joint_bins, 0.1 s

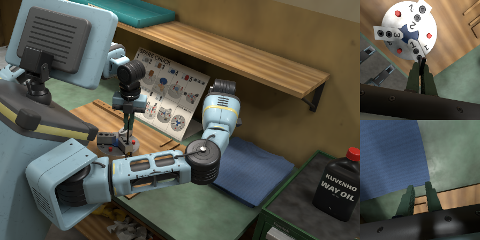R joints 131 42 -83 73 -87 106 -58, 600 -321 162, 0 -1 -100, -100 0 0, 22. L joints 151 1 -97 89 119 -86 122, 423 -71 182, 2 2 -100, 61 -79 0, 6. Torso joints 355. Base. Camera -377 -901 893, 69 52 -50, 65 -75 11

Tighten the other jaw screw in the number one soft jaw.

128 128 128 128 128 128 128 51 125 129 132 128 125 126 85 0 128 128 128 128
